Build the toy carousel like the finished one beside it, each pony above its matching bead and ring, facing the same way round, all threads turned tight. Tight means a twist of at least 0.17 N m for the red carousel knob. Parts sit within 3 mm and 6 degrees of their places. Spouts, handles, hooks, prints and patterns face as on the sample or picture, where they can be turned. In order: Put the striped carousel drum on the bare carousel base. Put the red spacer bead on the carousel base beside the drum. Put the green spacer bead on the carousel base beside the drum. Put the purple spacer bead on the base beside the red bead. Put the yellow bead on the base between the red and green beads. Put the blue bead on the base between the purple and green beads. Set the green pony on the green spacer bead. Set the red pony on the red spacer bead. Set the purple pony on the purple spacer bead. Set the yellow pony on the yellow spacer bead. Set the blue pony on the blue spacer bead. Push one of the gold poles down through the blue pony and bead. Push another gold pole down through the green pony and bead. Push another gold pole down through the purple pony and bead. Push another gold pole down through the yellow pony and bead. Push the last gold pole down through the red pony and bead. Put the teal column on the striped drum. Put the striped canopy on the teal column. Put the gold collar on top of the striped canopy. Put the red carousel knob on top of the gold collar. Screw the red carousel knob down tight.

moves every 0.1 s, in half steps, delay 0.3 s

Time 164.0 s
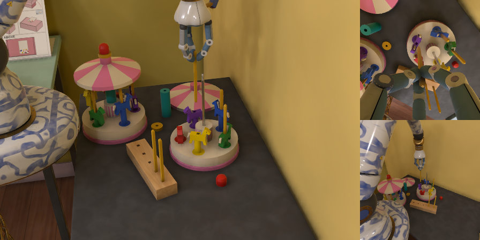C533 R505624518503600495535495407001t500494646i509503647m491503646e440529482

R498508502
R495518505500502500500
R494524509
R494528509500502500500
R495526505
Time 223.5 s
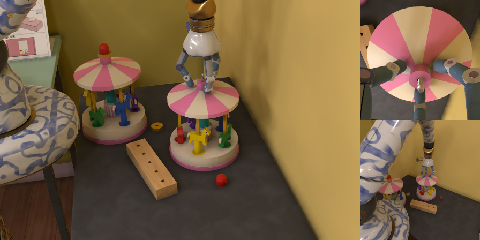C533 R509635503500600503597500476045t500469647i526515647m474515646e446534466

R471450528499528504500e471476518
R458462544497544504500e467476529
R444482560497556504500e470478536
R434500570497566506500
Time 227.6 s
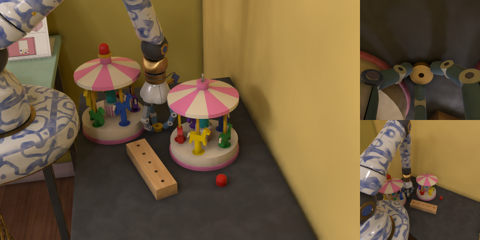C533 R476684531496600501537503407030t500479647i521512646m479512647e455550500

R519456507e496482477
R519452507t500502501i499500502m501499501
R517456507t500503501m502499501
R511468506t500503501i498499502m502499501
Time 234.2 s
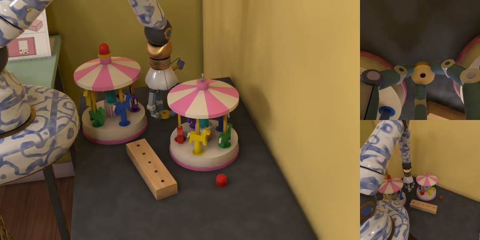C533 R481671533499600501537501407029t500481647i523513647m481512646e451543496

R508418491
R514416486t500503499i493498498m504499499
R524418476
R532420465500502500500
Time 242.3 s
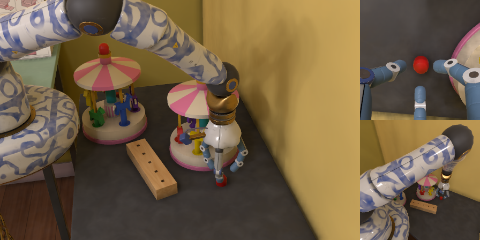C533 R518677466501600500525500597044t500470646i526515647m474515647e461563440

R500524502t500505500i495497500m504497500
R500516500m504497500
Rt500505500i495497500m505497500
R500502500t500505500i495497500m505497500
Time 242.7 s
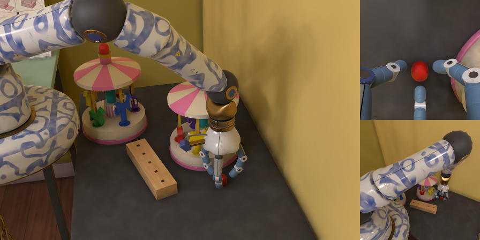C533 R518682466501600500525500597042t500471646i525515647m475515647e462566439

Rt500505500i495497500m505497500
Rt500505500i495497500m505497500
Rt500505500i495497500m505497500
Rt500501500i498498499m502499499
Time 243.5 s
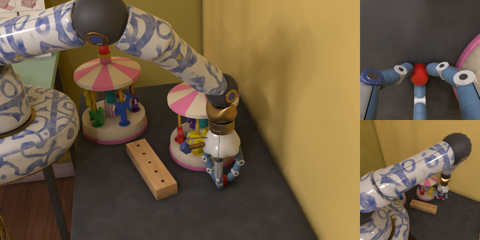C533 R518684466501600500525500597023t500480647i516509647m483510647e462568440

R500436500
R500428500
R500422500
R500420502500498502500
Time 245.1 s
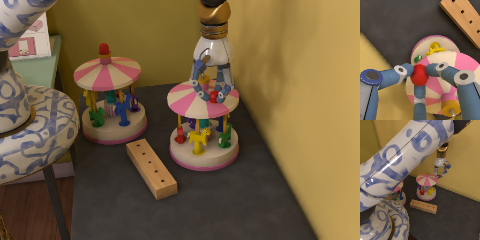C533 R514630482501600499428501570021t500481646i516509646m483509646e448545439

R489476541500418500500
R489476541500416502500
R491476541500418502500
R492482539502422500500i489495495e515518505
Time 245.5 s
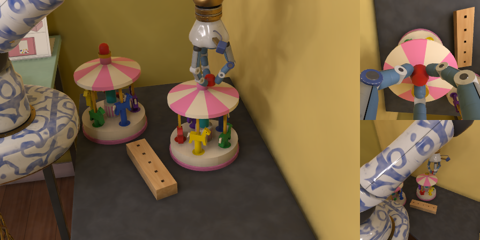C533 R512625490501600499402501521021t500481646i516509646m483509646e450546440

R490488535502430500500e516520503
R492494527500444500500
R494498521500460500500
R498500512500478500500
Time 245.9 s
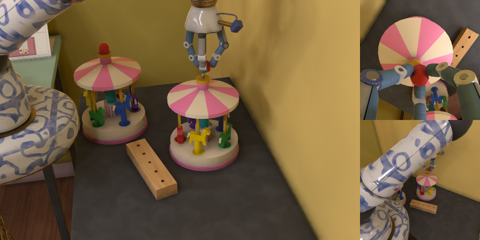C533 R510620500501600500411500455021t500481646i516509646m483509646e453549442

hold
hold
hold
R500506500
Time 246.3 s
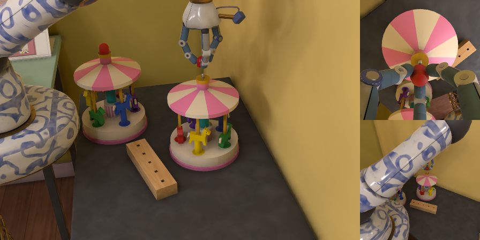C533 R509620503501600499421500438021t500481646i516509646m483509646e455551443

R500512500
R500516500
R500520498
R500522498
R500520498
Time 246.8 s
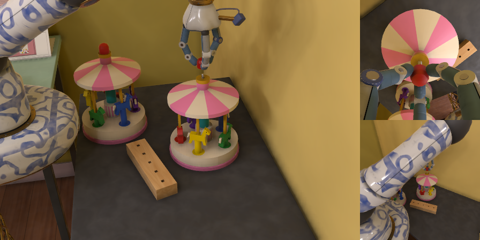C533 R509622503501600500421500438021t500481646i516509646m483509646e455551442

R500516500
R500514500
hold
hold
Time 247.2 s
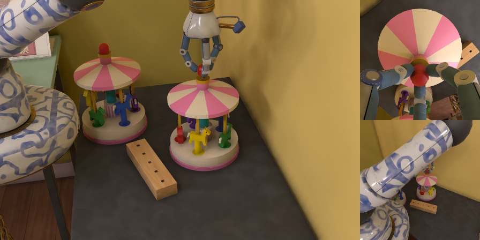C533 R509626502501600500421500439021t500481646i516509646m483509646e456553442

R500502500500548500500
R498502500500596500500e492480513
R498502500500610500500
R500502500502614500500
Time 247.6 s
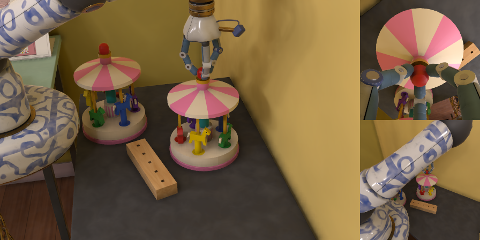C533 R509627502501600500418500443021t500481646i515509646m483510646e456552443

R498502500500614500500
R498502500500612502500
R500502500500614502500i489497495e489476520
R500502500500614500500
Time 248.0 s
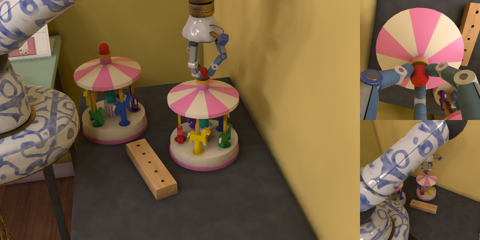C533 R509627502501600500401501513021t500481646i516509646m484510646e454547445

R500502500500612500500m509493495
R498502502500612500500
R500502502500612500500e488480526
R500502500500612500500
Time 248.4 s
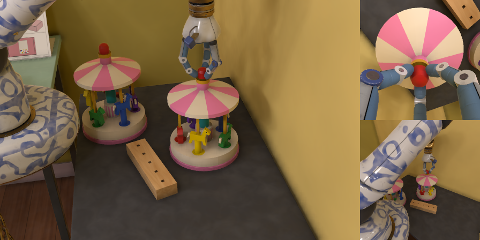C533 R509628503500600500454500589021t500481646i515509646m483510646e450540452

R500502500500614500500
R500502500500612500500
R502502500500612502500
R502502500500612502500e494490525
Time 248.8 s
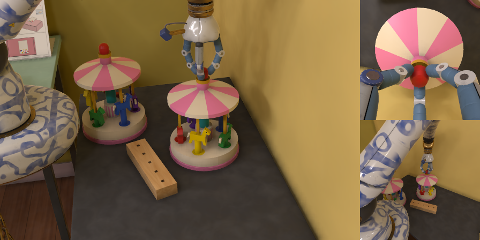C533 R509628503501600501527499596021t500482646i515510646m483510646e447536457

R500502500500614500500
R500502500500614500500
R500502500500612500500
R500502498500610500500
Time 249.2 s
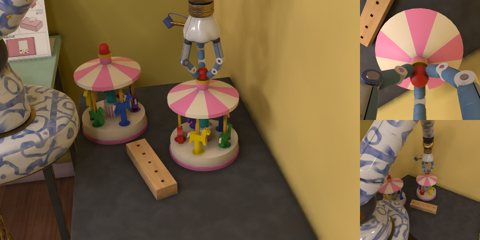C533 R509628503501600500591499542021t500482646i515509646m483509646e445533464

R500502498500612500500e494496521
R500502498500612500500i490496496m511493496
R500502498500612500500
R500504498500610500500
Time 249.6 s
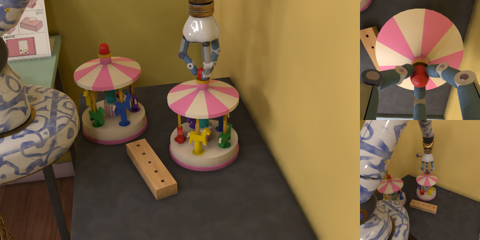C533 R509628503501600500586499449021t500482646i515510646m483510646e443530471

R500504498500612500500
R500504498500614500500
R500504498500614502500e497500520
R498504500500612502500
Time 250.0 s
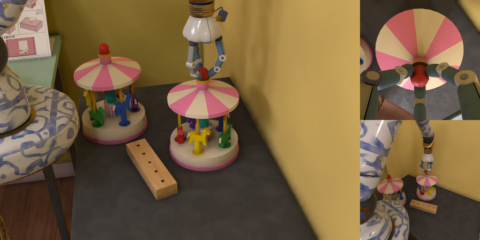C533 R509628503501600500517500402021t500481646i515509646m483510646e441529477

R498504500500612500500
R498504500500604500500
R500504500500564500500
R500504500
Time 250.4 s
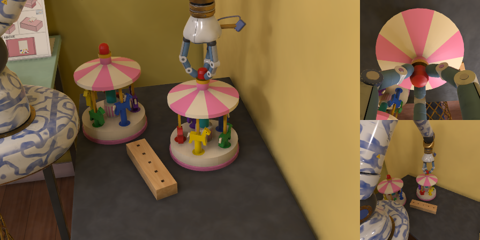C533 R509628503501600500436501423021t500481646i515509646m483509646e439529482

hold
hold
R500502500t500504498i495499498m505497498
Rt500499500i499500500m501500500
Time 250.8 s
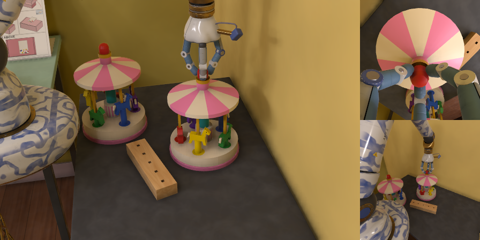C533 R509628502501600501411501454022t500481646i515509646m483510647e439528484

R500500500i501500500m499500500
Rt500498500i501501500m499501500
R500498500t500498500i502501500m498501500
R500498500500492500500t500497500i502502500m498501500
R500498502500452500500t500494500i507504500m495503500
R500498502500408500500
R500498502500390500500t500496500e508502473
R500500500500388500500
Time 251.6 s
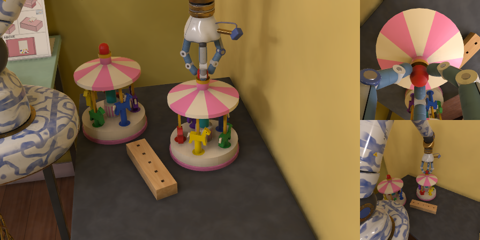C533 R509627502501600500412501452027t500478646i517510646m480511647e439528484

R500500500500386500500
R500500502500386500500
R500500502500388500500
R498500500500388500500e509504471
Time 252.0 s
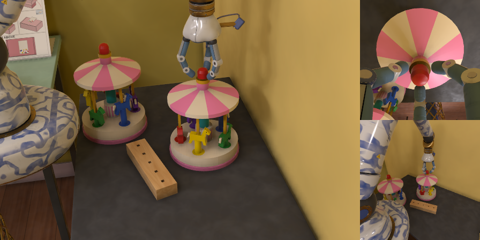C533 R509627503501600500482500402039t500473646i524514646m476514647e441529478

R498500500500386500500
R500500500500388500500
R500500502500386500500
R498500502502388500500
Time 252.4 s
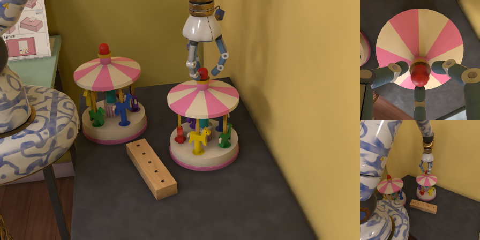C533 R509627503501600500564499423039t500473646i524514646m476514647e442530472

R498500500502388500500e509512467
R498498500500386500500
R498498500500388500500
R498500500500386500500
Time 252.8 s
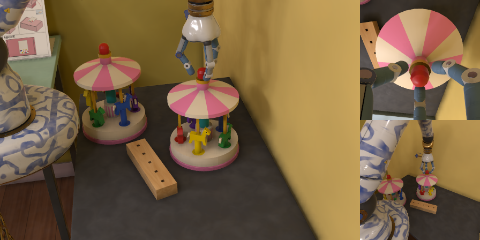C533 R509627503501600501600499500039t500473646i524514646m476514647e444531466

R498500498500386500500e515518468
R500500498500388500500
R500500498500388500500
R498500500500388500500
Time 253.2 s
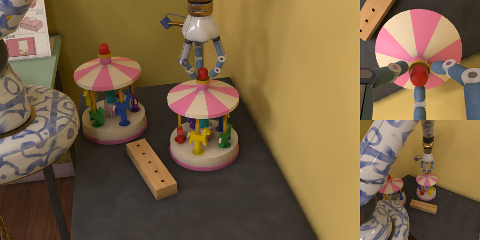C533 R508627503501600501564499577039t500473646i524514646m476514647e446534460

R500500500500388500500e515524470
R500500498500386500500
R500500498500386500500
R500500500500388498500e514528474
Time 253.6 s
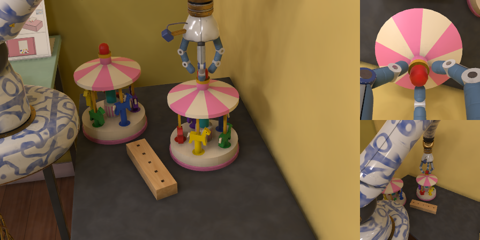C533 R508627503500600501483499599039t500473646i524514646m476514647e449539453

R502500500500386498500
R502500498500386500500
R500500500500386500500
R500500502500388500500t500502500i498499500m503498499e516532478
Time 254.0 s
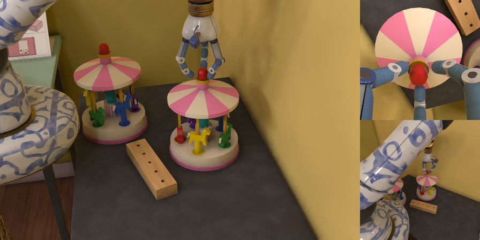C533 R508627503500600500414500550039t500473646i524514646m476514647e452545447

R500500500500388500500t500504500i496498500m505497499
R502500500500396500500
R500500502500434500500t500504500i496498500m504498500
R500500500t500504500i496498500m504498500
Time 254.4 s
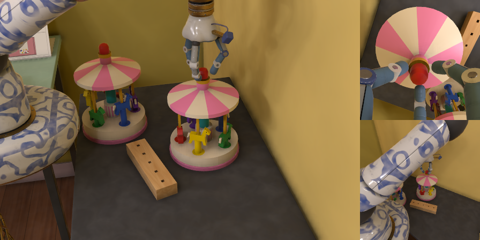C533 R509627503500600500406500466037t500473646i523514646m477513647e455552443

Rt500504500i496498500
Rt500504500i496497500m504498500
Rt500499500i496497500m500501500
Rt500502499i498498499m502499499
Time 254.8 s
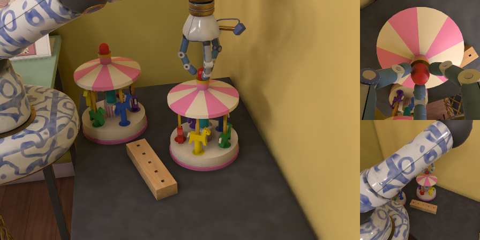C533 R509627503500600500427500432027t500479646i519511646m482510646e456554442

R500500500500508500500t500507497i492495496m509495496
R500500500500548500500t500510496i489494494m512493494e497492504
R500500500500590500500
R500500500500608500500i488494494m511493494
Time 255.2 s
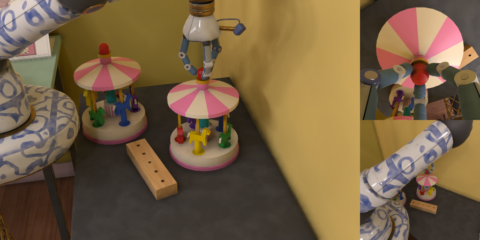C533 R509627503500600500425500434023t500480646i516510647m483510646e456553442

R500500500500614500500t500510496i487493493m512492493e487472520
R500500500500616500500t500511495i485492492m514491492
R498498500500614500500t500512495
R498500500500612500500m514491492e488474522
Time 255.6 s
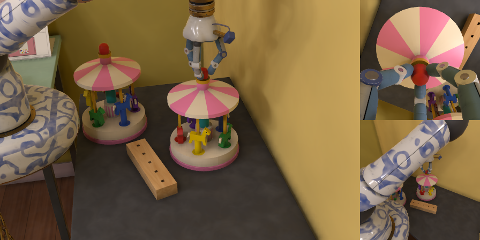C533 R509627503500600500400500505021t500481646i516509646m484509646e454548445

R500500500500614502500
R500500500500614502500
R498500500500614500500
R498500500500612500500e488478524
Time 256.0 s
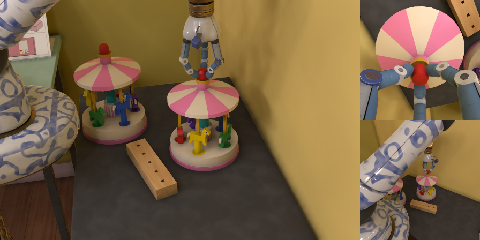C533 R509628503500600500440500580021t500481646i516509646m484509646e451542451

R498500500500612500500
R498500500500614500500
R498500500500614500500
R500500500500614500500
